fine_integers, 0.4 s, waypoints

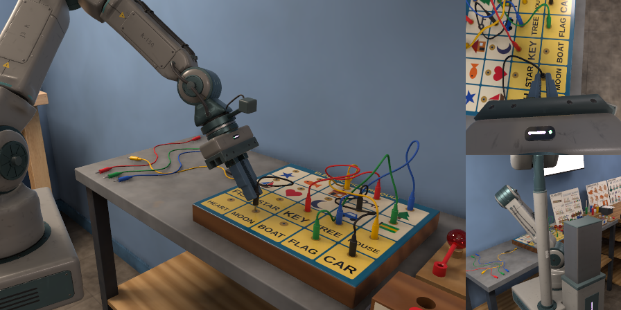R 481 -190 899, 22 -51 -83, -92 -40 0, 9. Base. Camera 96 -759 1222, 48 81 -34, 86 -51 0
48134,-18975,89864,22866,-15022,6876,919,0,0,0

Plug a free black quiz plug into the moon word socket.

48171,-18973,89371,22954,-15010,6816,0,-2,1,3
